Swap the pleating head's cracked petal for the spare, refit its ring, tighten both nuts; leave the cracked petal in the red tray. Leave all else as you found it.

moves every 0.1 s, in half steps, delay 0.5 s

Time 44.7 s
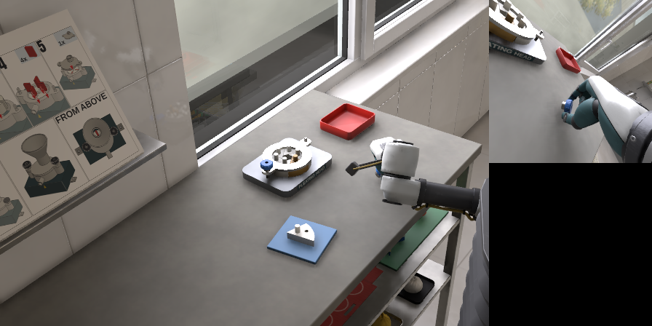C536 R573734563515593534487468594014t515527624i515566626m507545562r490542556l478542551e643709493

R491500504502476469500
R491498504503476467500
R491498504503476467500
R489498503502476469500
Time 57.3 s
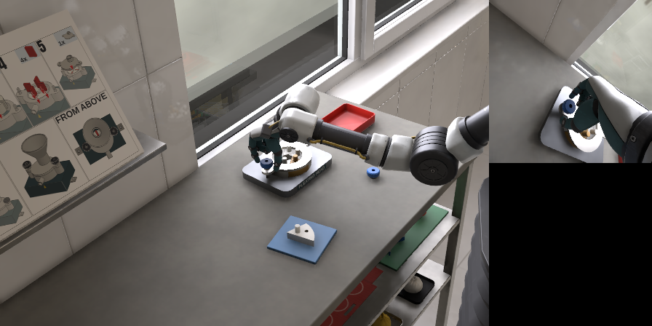C536 R502724567500600500427500568029t515517624i515577625m506543574r490540566l478539559e590689513

R514494480
R511496460
R508496447
R522498446
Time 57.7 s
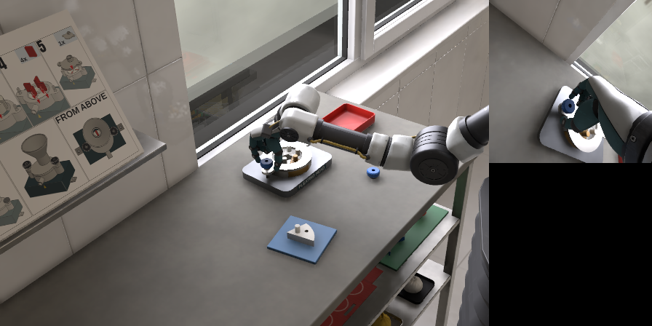C536 R503724567500600500427500568028t515517624i515576625m506543574r490540566l478539559e590689513

R543498462i501491500
R553498496i500489500
R547496530i499491499
R522496550
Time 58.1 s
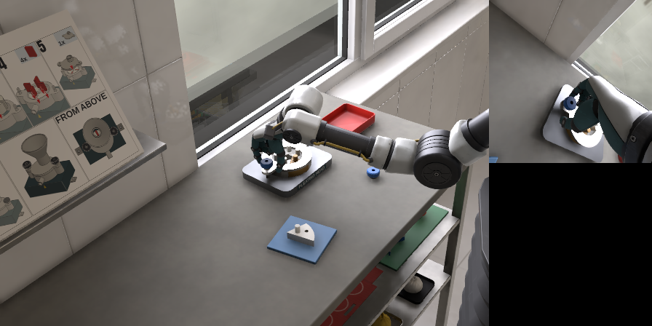C536 R504724564500600500427500568030t515517624i514580625m506543574r490540566l478539559e592691510

R493500552i498502500
R462498526500500500500i499505501
R446498501i499509501
R450498494i500508501
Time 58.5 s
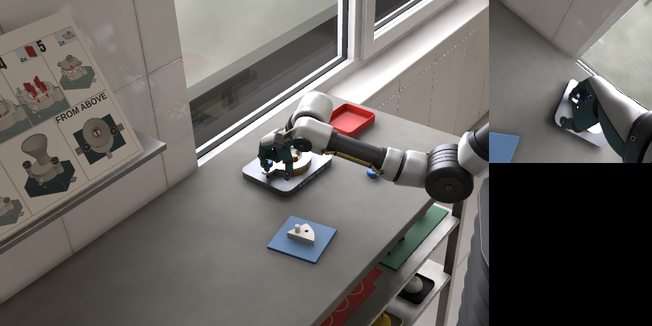C536 R509724557500600500426500568027t515517624i516575626m506543574r490540566l478539559e597696506

R465498496i501503500
R485496505
R493494508i501498500
R500496504
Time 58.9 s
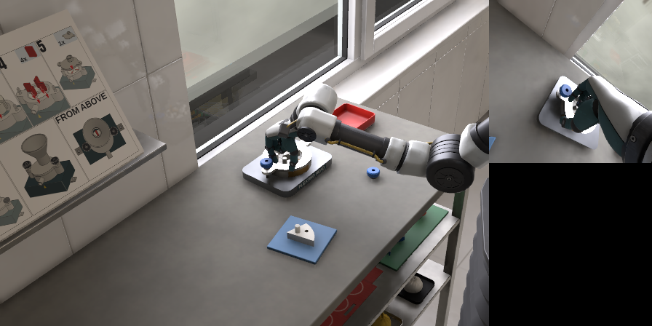C536 R511724566500600500427500568025t515517624i515570625m506543574r490540566l478539559e597694512

Ri500498500
hold
Rt500505500i500495500
Ri500495500
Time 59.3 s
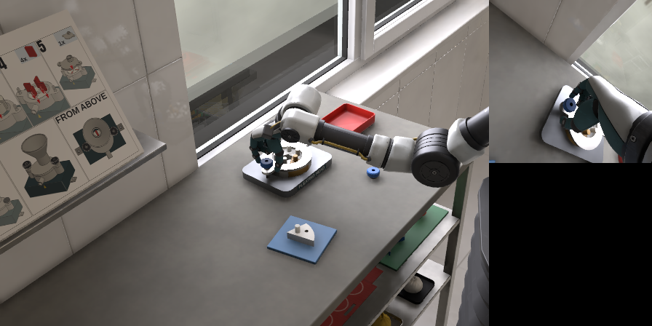C536 R503724566500600500427500568029t515517624i515578625m506543574r490540566l478539559e591689512

Rt500505500i500495500
Rt500504500i500495500
Rt500504500i500495500
Rt500504500i500494500
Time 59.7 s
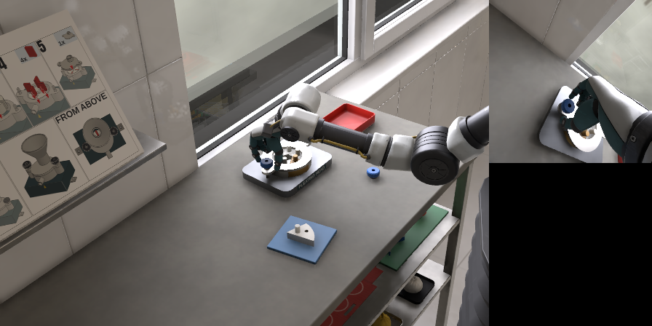C536 R503724567500600500427500568028t515517624i515576625m506543574r490540566l478539559e590689513

Rt500504500i500499500
Rt500505500
Rt500501500i500497499
Rt500504499i500491498m500500499
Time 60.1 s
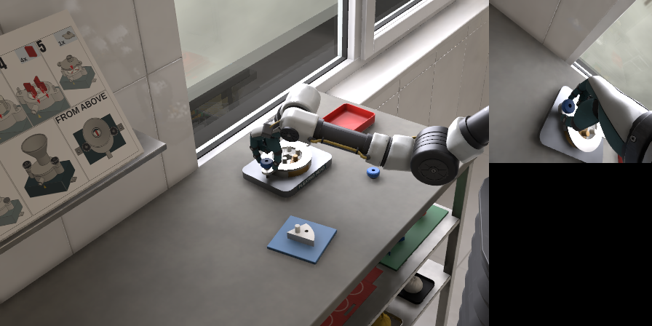C536 R503724567500600500427500568020t515522624i515571626m506543574r490540566l478539559e590689513

Rt501509498i502486497m500500497r500500497l501500498
Rt501512496i502484496
Rm500500497r500500497l501500497
Rm500500497r500500497
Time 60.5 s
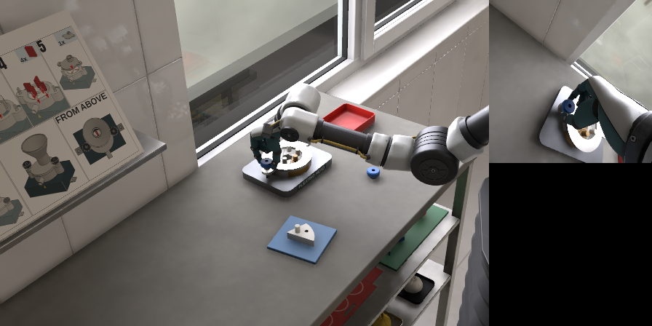C536 R503724567500600500427500568015t515526625i515569626m506543574r490540566l478539559e590689513

Rt501512497m500500497r500500497l500500498
Rm500500497r500500497l500500498
hold
R502494497m500500497r500501497l500501498
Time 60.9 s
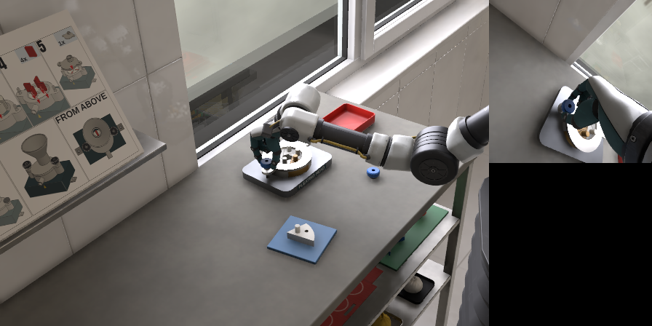C536 R503724567500600500427500568013t515527624i515567626m506543572r490540564l479539558e590689513

R502490497
R502486497t500512497m500500497l500501498
R502484497r499501498l500501498
R502482497
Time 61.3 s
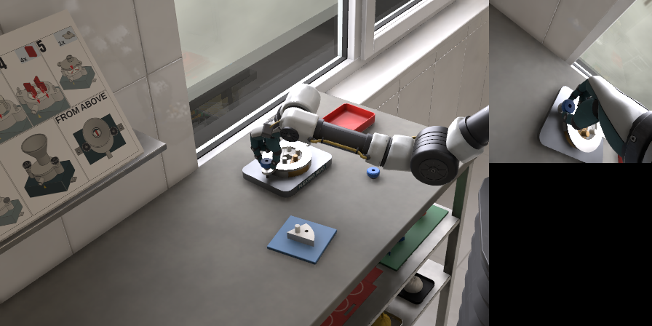C536 R503724567500600500427500568013t515527624i515567625m506544568r490540560l479539555e590689513

Rm500501499r499501499l500501499
R501490498
hold
hold
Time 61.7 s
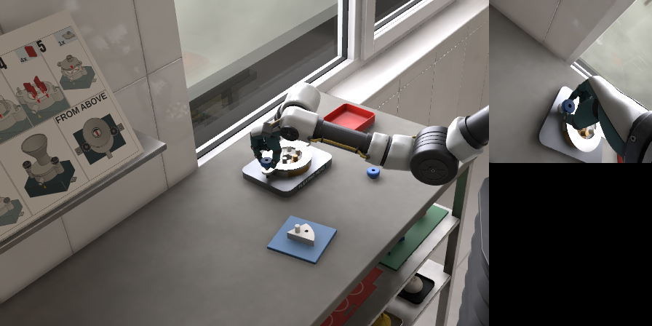C536 R503723567500600500427500568013t515528624i515567625m506544565r490541557l479541552e590689513

hold
R511480493
R527466486500498500500
R554470476
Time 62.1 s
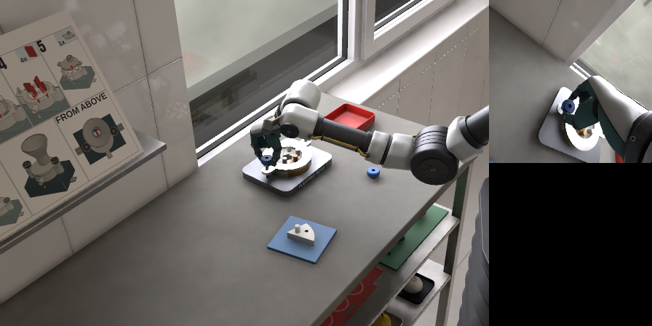C536 R503721567500600500427500568013t515527624i515567625m506544563r490542556l478542551e590689513

R580488466500496500500
R600508456500494500500
R606522453500494500500
R609532452500494500500
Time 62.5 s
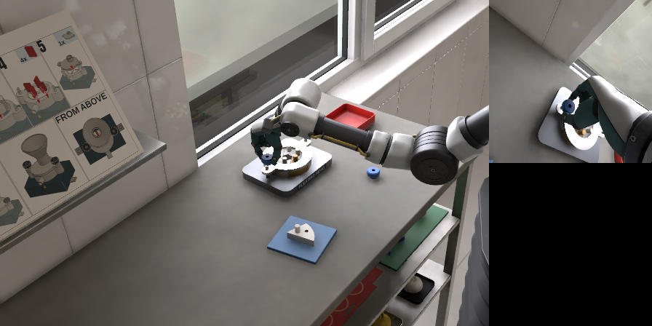C536 R504720566500600500427500568013t515527624i515567625m506545563r490542556l478542551e590689513

R606540453
R600544456498496499500
R594548458499496497500
R577546466501494498500
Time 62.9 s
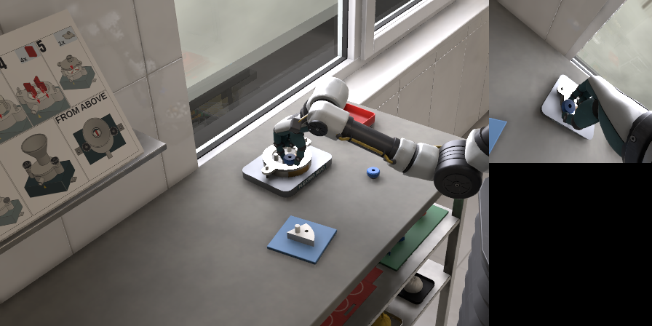C536 R519718560500600500425499566013t515527624i515567625m506545563r490542556l478542551e602697511

R557542473500496500500
R532536484
R514530492
R502518497
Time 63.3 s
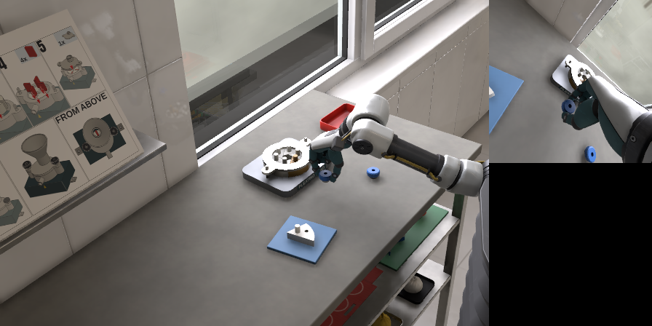C536 R540727551499600500423499563013t515527624i515567625m506545563r490542556l478542551e625706506

hold
hold
hold
hold
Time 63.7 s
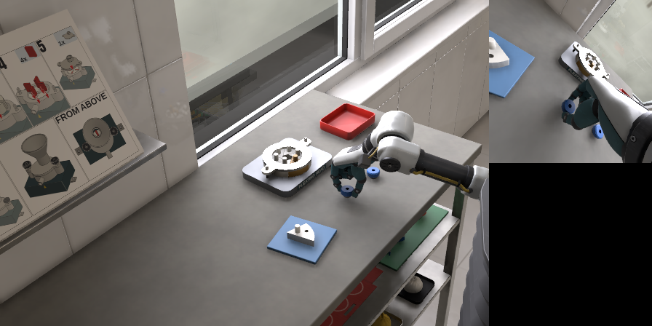C536 R550735547499600500421499562013t515527624i515567625m506545563r490542556l478542551e640708502

hold
R498498499
R496498500
hold
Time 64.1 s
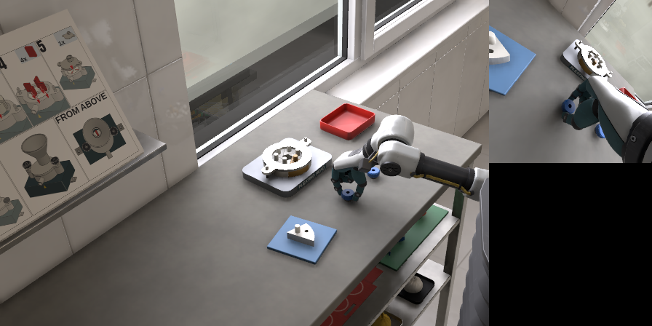C536 R550737547500600500421500562013t515527624i515567625m506545563r490542556l478542551e641709501

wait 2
Rt500509498i502489497r500501500
Rt500503499i501496499
Rt500499500i500501500r500499500
Rt500497500i500504500r500499500
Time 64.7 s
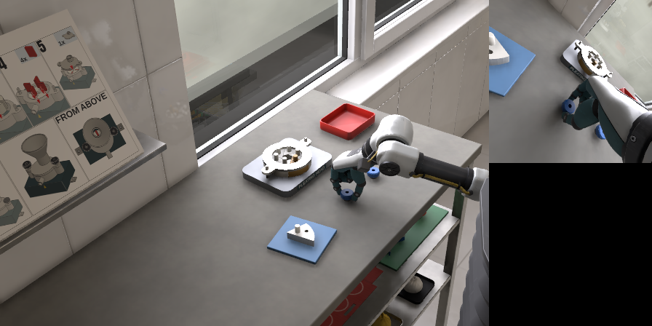C536 R550737547500600500421500562013t515527624i515567625m506545563r490542556l478542551e641709502

Rt500496500i500505500
Rt500494500i500506500m500499505r500500503l501498502
Rt500497500i500503500m500500506r500499503l501497503
Rm500500506r500499507l500498505
R499494497t500497500i500503500m500500506l500499504
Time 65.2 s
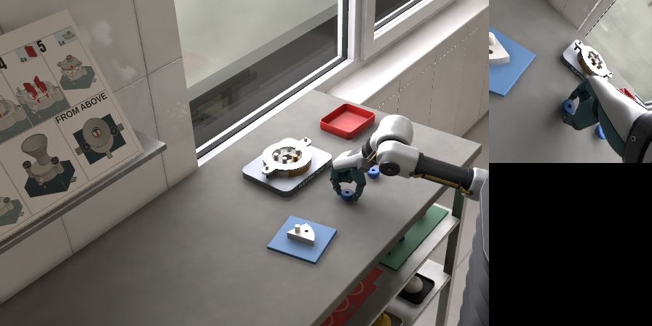C536 R550737547500600500421500562015t515526624i515567625m506545563r490542556l478542551e641709502

R499482497
R498468499i500502500m500500503r500500502l501500502
R495456504r500500502l501500502
R486450513m500500501r500500502
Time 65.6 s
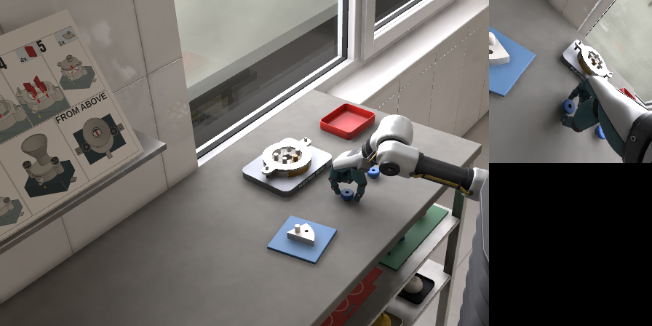C536 R550737547500600500421500562023t515521624i515574625m506544567r490541558l479540553e641709502

R466448531502502501500l500500501
R446452549502504501500l500500501
R430460565502506501500
R420468574502506501500
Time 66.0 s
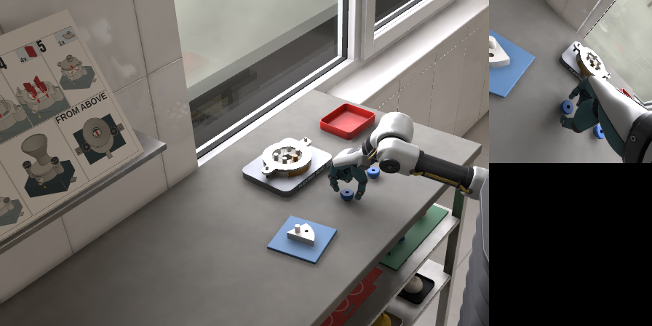C536 R550734547500600500421499562027t515518624i515576625m506544573r490540564l478539557e640708502

R417478579503506502500
R415482578502506504500
R423488573502506504500
R433494563
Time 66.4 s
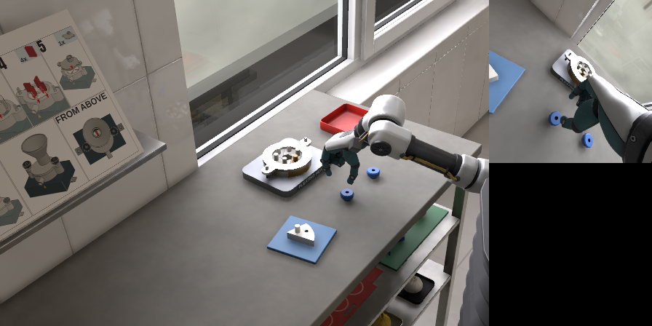C536 R544725553499600501422499563027t515518624i515576625m506544574r490540566l478539559e632707509

R450500547503504502500
R465504533
R482504515
hold
